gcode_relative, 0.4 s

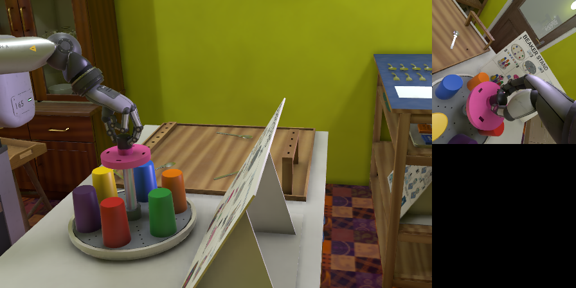R 491 -209 1003, -1 0 -100, 100 4 -1, 21, tips 13 23 104, 21 56 106, 5 57 105, -9 34 49. Base. Camera 897 -1038 1336, -23 90 -37, 97 23 -4

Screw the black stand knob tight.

G91 G1 X-0.1 Y0.5 Z-0.3 A0.1 B0.0 C-43.3 S6.5
M100 (ring) 0.0 1.0 -1.2
